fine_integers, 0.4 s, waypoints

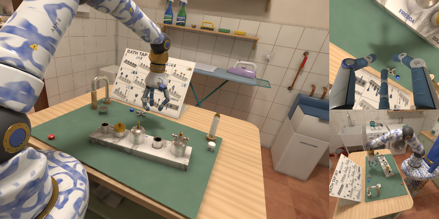R 574 -35 112, -1 -1 -100, -17 99 0, 42, tips 0 -29 147, 25 14 147, -25 15 147. Base. Camera -48 -334 440, 84 33 -44, 42 -90 13
57366,-3547,11200,2709,-31205,82,4205,0,-2884,14667,2550,1427,14669,-2497,1480,14660,0,0,0

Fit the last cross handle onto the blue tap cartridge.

64376,6011,6933,649,-31369,59,4215,0,-2889,14664,2479,1444,14671,-2501,1491,14655,3,2,0
